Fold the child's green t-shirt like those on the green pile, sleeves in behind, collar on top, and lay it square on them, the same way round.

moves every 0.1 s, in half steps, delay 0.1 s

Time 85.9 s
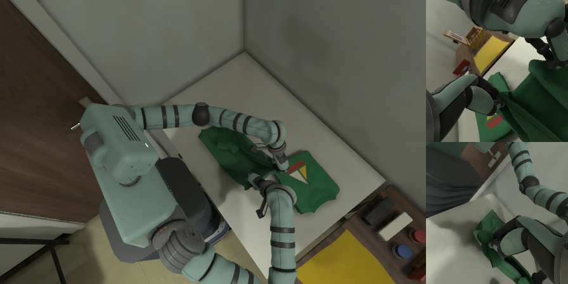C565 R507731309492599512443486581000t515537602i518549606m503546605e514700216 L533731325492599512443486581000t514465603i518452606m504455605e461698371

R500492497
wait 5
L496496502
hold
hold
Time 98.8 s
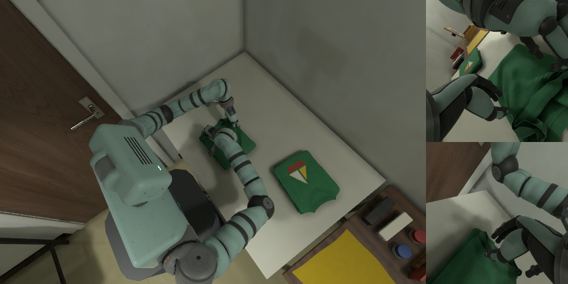C565 R467752367492599512443485581023t513521605i518557606m504557605e516712275 L493752383494600508443491582023t513478605i518443605m503443605e418727384

B500460500
B500473500
B500488500
hold
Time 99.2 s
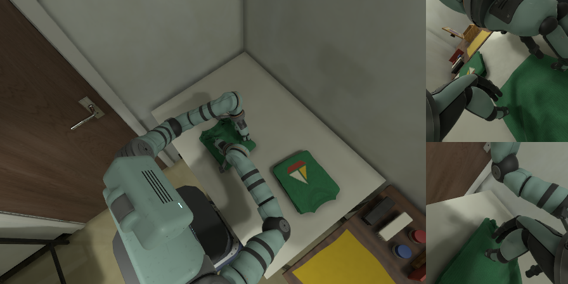C565 R475752353492599512443485581023t513521605i518557606m504557605e523712265 L501752369494600508443490582023t513478605i518443605m503443605e424727373

hold
hold
hold
hold
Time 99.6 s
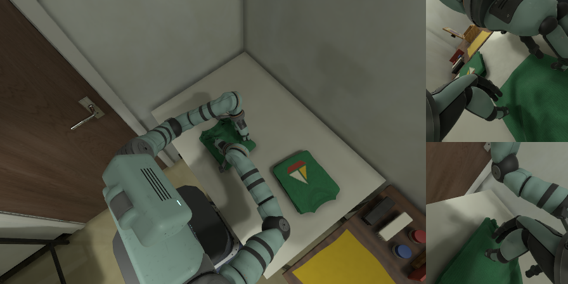C565 R474752355492599511443486581023t513521605i518557606m504557605e523712265 L500752371495600507443491582023t513478605i518443605m503443605e424727373

hold
hold
hold
hold
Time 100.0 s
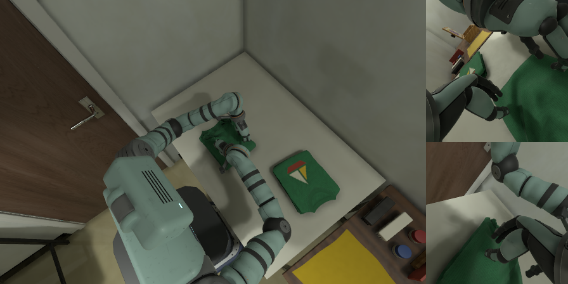C565 R475752354492599512443486581023t513521605i518557606m504557605e523712265 L500752371495600507443491582023t513478605i518443605m503443605e424727373

R503496490t500499500i500501500m500502500 L492496507502500501500
R509494482503500500500t500494500i500506500m500506500 L488496516505500504500
R512494479504500498500 L482496519506500502500
R513494477502502497500 L478496521506500502500
